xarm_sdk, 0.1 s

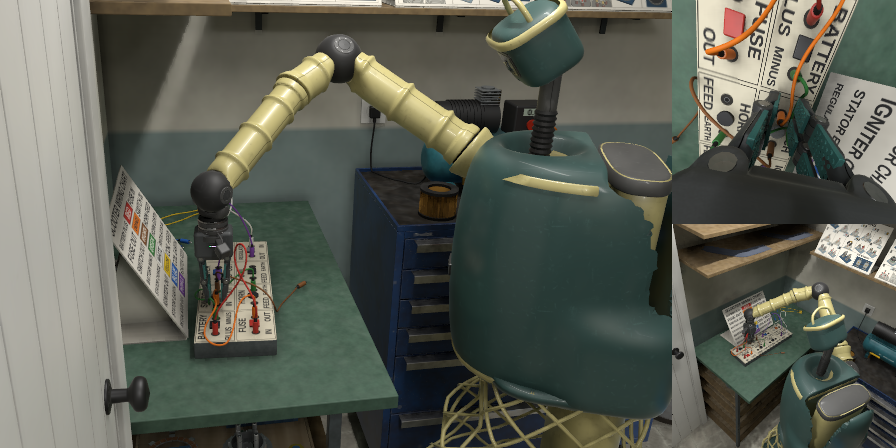R 703 97 86, -1 0 -100, 95 32 -1, 22. Base. Camera 211 1372 813, 16 -91 -38, -98 -19 4
arm.set_servo_cartesian([702.9, 96.8, 85.5, -179.6, -0.4, 108.6])
arm.set_gripper_position(165)
base.move(0.0, 0.0, 0.0)

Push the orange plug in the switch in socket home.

arm.set_servo_cartesian([703.3, 96.2, 74.4, -179.7, -0.4, 108.6])
